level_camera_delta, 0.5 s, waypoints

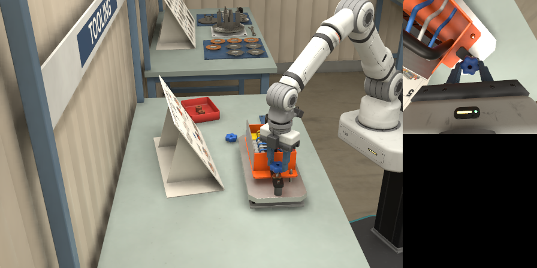R 209 768 1233, 0 100 0, 75 0 -66, 41. Camera 905, -1 47 88, 100 3 0

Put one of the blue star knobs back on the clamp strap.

R500509499500500500491
